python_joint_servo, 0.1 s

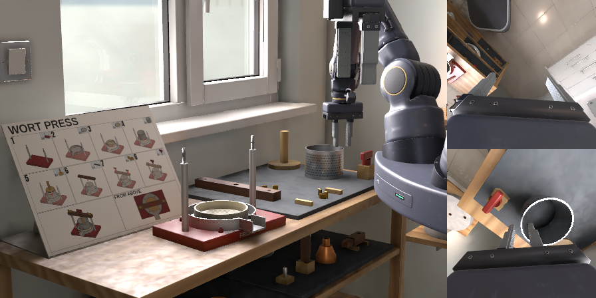R joints 58 24 -33 101 18 40 -12, 104 -613 112, 0 0 -100, 100 7 0, 28. L joints 13 6 -5 79 -18 88 -18, 393 422 406, 0 0 -100, 0 100 0, 110. Torso joints 575. Base. Camera 708 1430 490, -12 -98 -18, -99 12 -1
right.servo_j([1.015, 0.416, -0.570, 1.763, 0.311, 0.691, -0.211])
right.gripper.move(0.028)
left.servo_j([0.228, 0.109, -0.085, 1.382, -0.323, 1.543, -0.320])
left.gripper.move(0.110)
torso.move(0.575)
base.move(0.000, 0.000, 0.000)

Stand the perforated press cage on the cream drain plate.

right.servo_j([1.044, 0.461, -0.543, 1.763, 0.345, 0.649, -0.239])
